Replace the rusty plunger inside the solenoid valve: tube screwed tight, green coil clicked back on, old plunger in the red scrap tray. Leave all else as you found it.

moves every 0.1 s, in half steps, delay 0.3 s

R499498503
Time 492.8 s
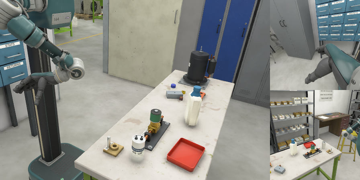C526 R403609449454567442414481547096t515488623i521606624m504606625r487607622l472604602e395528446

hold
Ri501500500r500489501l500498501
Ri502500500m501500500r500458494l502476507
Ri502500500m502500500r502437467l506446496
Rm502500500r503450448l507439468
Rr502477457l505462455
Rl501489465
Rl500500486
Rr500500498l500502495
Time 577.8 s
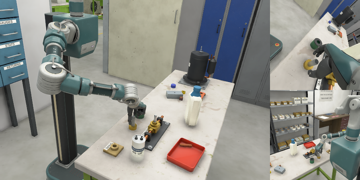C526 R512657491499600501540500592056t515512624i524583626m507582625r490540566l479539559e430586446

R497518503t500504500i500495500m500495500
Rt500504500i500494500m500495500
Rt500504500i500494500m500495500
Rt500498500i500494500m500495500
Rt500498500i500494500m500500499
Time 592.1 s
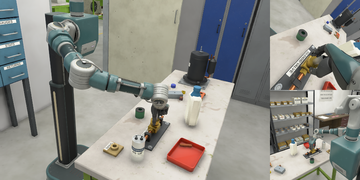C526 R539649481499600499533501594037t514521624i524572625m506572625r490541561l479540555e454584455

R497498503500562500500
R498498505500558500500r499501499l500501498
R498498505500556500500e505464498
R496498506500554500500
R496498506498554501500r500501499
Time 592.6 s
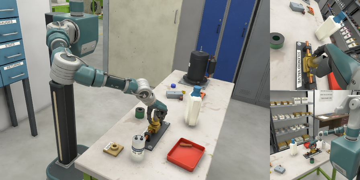C526 R539649481500600500588500547036t514521624i524572625m506573625r490541557l479541552e443575448

R498498505498566501500
R498498505498578501500
R498498505498586501500
R500498504498594501500e553522529
R500498504498600501500
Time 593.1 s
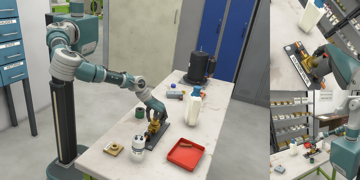C526 R539649481499600501600501493036t514522624i524573625m506573625r490543556l478542551e444573448

R500498504498602501500
R499498503496602502500e571524551
R499496503496602502500
R499496503496602502500
R499496503498600501500e559526561
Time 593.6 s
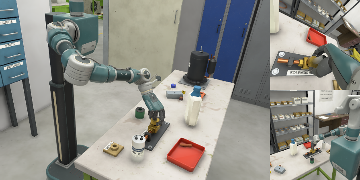C526 R538649481500600501558501418037t515522624i524573625m506573625r490543556l478542551e456580455

R497496503498588501500
R497496503498566501500
R496496502498540501500
R496496502500516500500
R496496502500504500500t499518495i499490498
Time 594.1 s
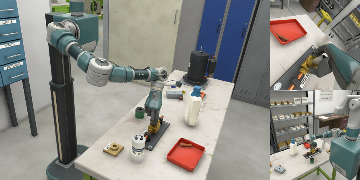C526 R538649481500600500470500405037t516521624i524573625m506573625r490543556l478542551e472587470

hold
R499496503
hold
Rt500510498i499495499m500496499
Rt501500500i500499500m500499500
R499496503500496500500t500499500i500501500m500501500
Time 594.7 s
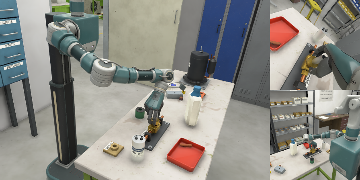C526 R538649481500600500453500412037t516520624i524572625m506572625r490543556l478542551e474588474

R499496503500492500500t500499500i500502500m500502500
R499498503500474500500t499499500i500502500m500502500
R499498503500448500500t499498500i500503500m500503500e480482470
R498498501500422500500t499494500i500506500m500506500r500500503l500499503
R498498501500406500500r500499504
R499500503500400500500i500503500r500498507l501498506e440472441
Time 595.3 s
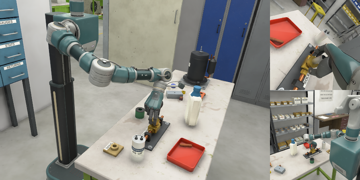C526 R538649481500600500466500406042t516518624i524575625m506574626r490543556l478542551e473588472

R497500503502398499500t500499500l500499504
R498498505502396499500r500500503l500500502e429472444
R499498503502396499500r500500502l500500502
R499498503502396499500r500500502e433474460
R499500503501396497500
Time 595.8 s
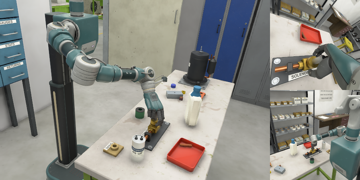C526 R538649481499600500553500415053t515513624i524580625m506580626r490541563l478539557e460581458

R500498504501408497500r500500502l501500501e464464479
R499498503502426499500l501500501
R501498502502438499500
R500500500502444499500
R499498498499446498500
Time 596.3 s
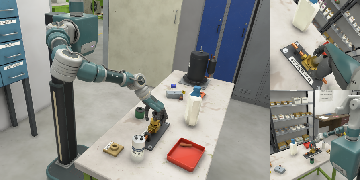C526 R538649481499600499600500491053t515513624i524580625m506580626r490541566l479539559e445573448

R500496500499448498500
R499498503500448500500e499534503
R500500504500444500500e503560507
R500500504500432500500e512578517
R499500503500420500500e528574527
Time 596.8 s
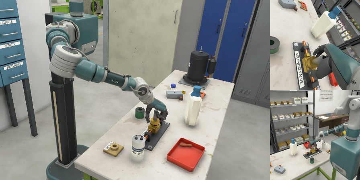C526 R538649481500600500591500542053t515513624i524580625m506580626r490541566l479539559e444569448

R497500503500408500500
R499500503500400500500
R499498503499396498500
R499498503499396498500
R497498503498396501500e607482586
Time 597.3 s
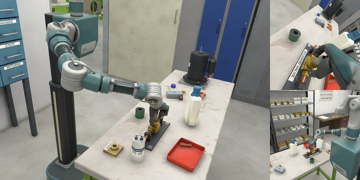C526 R538649481500600500539500592053t515513624i524580625m506580626r490541566l479539559e450585453

R499498503496394502500
R500494500496408500500
R498496501496428502500
R497496499496454502500
R496496502498480501500
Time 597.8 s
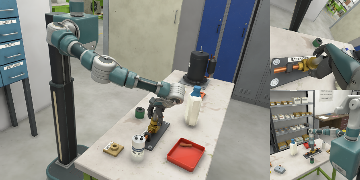C526 R539649482500600501441499581053t515513624i524580625m506580626r490541566l479539559e479584477

hold
R496498500497500499500
hold
R497498503
Rt500501500i500499500m500499500
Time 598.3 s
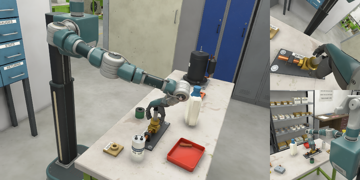C526 R539649482499600501426499567053t515513624i524580625m506580626r490541566l479539559e483583484

Rt500507500i500494500m500493500
R497500503t500512500i500488500m500488500
R497500503500510500500t500504500i500495500m500496500
R495500504500526500500t500505500i499498500m500498499r500500499
R495500502499550498500t501511498i499497499m500496498r500500497l500500498e469500450
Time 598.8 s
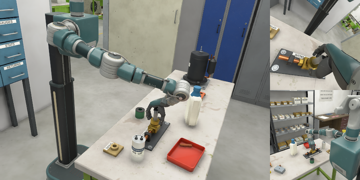C526 R539649482500600500426500567041t515519624i524574625m506574626r490541566l479539559e483583484

R495500502499574498500t501513498i499496499m500495498
R495500504500590500500t501510498i500497499m500497499r500500497l501500497
R495500504500598500500t501511498i499496499m500496499r500500497e417510419
R497498503500602500500t502513497i499495499m500495498r500500497l501501498
R497498503502602499500t503515497i499494499m500494498r500500497l500500498
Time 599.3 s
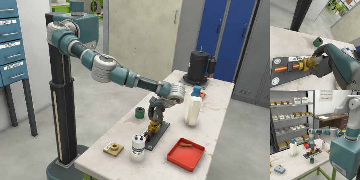C526 R539649481500600500461500592037t514521624i524573625m506573625r490541564l479539557e475583473

R497498503501600497500t503516497i499493499m500492498r500500497l500500498e413492443
R498498505499598498500l500500498
R498498505499588498500t503518496i499491499m500490498r500501497l500501498e443472467
R498498505502574499500l500501498
R498498505502564499500e483464486
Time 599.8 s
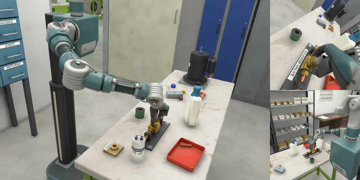C526 R539649481500600500552501586037t514522624i524573625m506573625r490541559l479540554e452584454

R498498505500560500500i499491498r499501499l500501499
R496498506498558501500e500466496
R496498506498558501500
R496498506500558500500
R496498506498564501500
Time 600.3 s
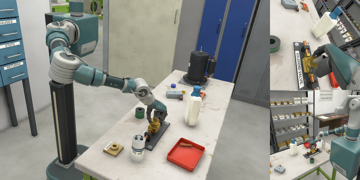C526 R539649481499600501593500535036t514522624i524573625m506573625r490542557l478541551e443575448

R498498505498576501500e518520510
R498498505498586501500t504516496i499490498m500489497r500501499
R498498505498592501500
R500498504498598501500e562524535
R500498504496602502500
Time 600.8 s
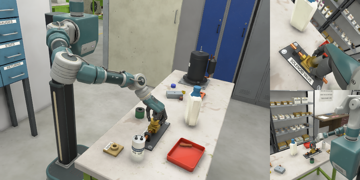C526 R538649481500600501596501473036t514522624i524573625m506574626r490542556l478542551e444575448

R500498504496602502500
R500498504498602501500e571524556
R499498503498602501500
R499498503499602503500
R499498503499592503500
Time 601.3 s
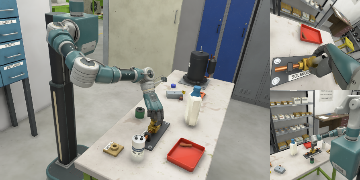C526 R538649481501600501527501404036t516522624i524573625m506573625r490543556l478542551e462584461

R500498504498570501500e539512546
R497496503498546501500t500516497i499492499m500492498
R497496503498522501500t500517496i499491498e516494515
Rt500512498i499494499m500494499
R499498503500500500500m500494498
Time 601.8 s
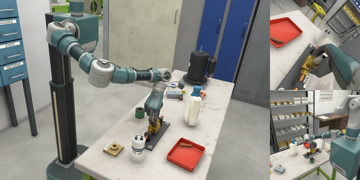C526 R538649481500600500458500409036t516521624i524573625m506572625r490543556l478542551e473589472

Rt500513498i498493499
Ri499494499
hold
Rt500513497
R499496503
R501496502
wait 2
Rt500511498i499495499m500495499
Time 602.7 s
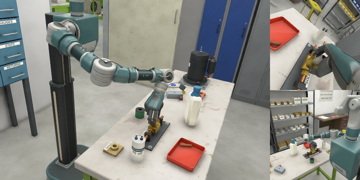C526 R538649481500600500453500412037t516521624i524573625m506572625r490543556l478542551e475588474

R499496503500498500500t500504499i500498499m500498499
R499496503500494500500t500499500i500501500m500501500
R499498503500488500500t500499500i500501500
R499498503500462500500t500498500i500502500m500501500
R498498501500434500500t500498500i500502500m500502500
R498498501500414500500t500496500i500504500m500504500r500500501e456474447
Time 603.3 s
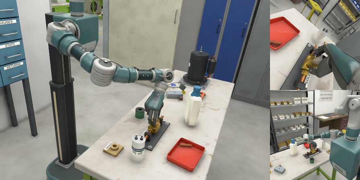C526 R538649481500600500455500411039t515520624i524574625m506574626r490543556l478542551e474588473

R499498503500402500500t500494500i500505500m500506500r500498503l500499504
R497498503502398499500r500498506l500499503
R497500503502396499500r500500504l501498506e433474445
R499500503502396499500t500499500i499501500r500500502l501499504
R500498504502396499500r500500502l500500503e432474456
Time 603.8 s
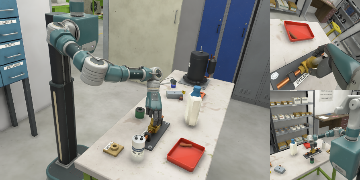C526 R539649481500600500517500401048t515516624i524578625m506578626r490542557l478541552e465583463

R499498503501396497500l500500502
R497500503501400497500r500500502e453468473
R498500501502418499500r500500502
R500496500502434499500r500500502l501500501e490468493
R501498502502442499500
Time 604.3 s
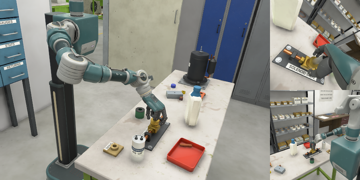C526 R538649481499600500595500469053t515513624i523581625m506581626r490541563l478540558e445574449

R500498500499444498500r500499501
R500500500499446498500r500499501
R501498502500448500500e501526502
R500498504500448500500e497552503
R497498503500438500500e500570509
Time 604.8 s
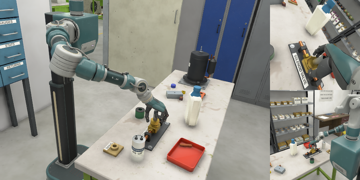C526 R539649481500600500596500529053t515513624i523581625m506581626r490540565l479539560e445568448

R499498503500424500500e514578522
R497500503500414500500
R497502503500406500500
R502498504499398498500
R500500504500396500500
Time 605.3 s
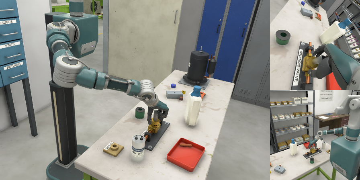C526 R539649481499600500562500578053t515513624i523581625m506581626r490540566l479539560e449584452

R499498503498396501500
R496498502498394501500e604480593
R498496501498398501500
R500494500497418499500
R498496501496440500500
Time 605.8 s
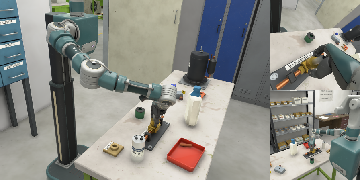C526 R539649482500600501482499598053t515513624i523581625m506581626r490540566l479539560e468586466

R496496500496468500500
R496496502
hold
R496498502498500501500
hold
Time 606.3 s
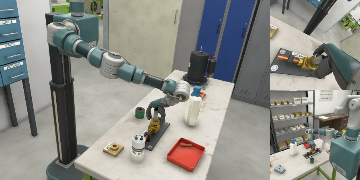C526 R539649482500600501426499567053t515513624i523581625m506581626r490540566l479539560e483583483

hold
hold
hold
R495500504
R494500505
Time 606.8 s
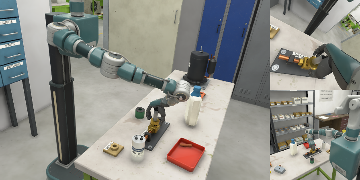C526 R539649481500600500426499567053t515513624i523581625m506581626r490540566l479539560e484583484

hold
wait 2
R496500502t500504500i500497500m501496499
R496500502500504500500t500509500i500491500m501490499
R495500504500516500500t500512500i500488500m500488500
R495498504500534500500t500503500i500499500m500499500
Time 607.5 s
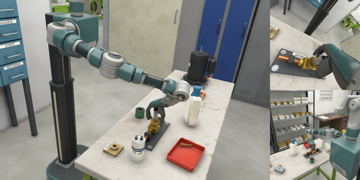C526 R539649482500600500426500567053t515513624i523581625m506581626r490540566l479539560e483583483

R496498502499560498500t501508498i500499499m500498499r500500498l500500498e462502445
R496500502497582499500t502516497i499496499m500495498r500500497
R495498502500594500500t502518496i499492498m500492497l501500497
R495498504502600499500t502517496i499490498m499490497r500500497e410508418
R497498503499600498500t503518496r500500497l501500498
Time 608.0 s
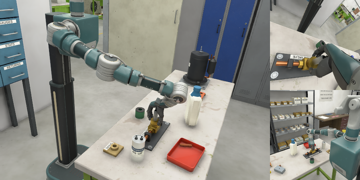C526 R539649481500600500445500584040t515520624i524574625m506574625r490540565l479539559e478584476

R497496503499600498500m500490498l500500498
R497496503501600497500r500500497l500500498e417490448
R497496503501596497500l500500498
R497496503502584499500e454464470
R497498503500570500500r500501498l500501498
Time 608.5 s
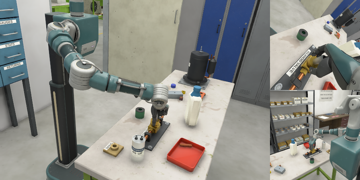C526 R538650481499600499542501591036t514522624i524573625m506573625r490540561l479540555e450584453

R497498503500562500500
R497496503499560498500e497462493
R498498505500558500500r500501499l500501499
R496498506500556500500
R496498506498560501500
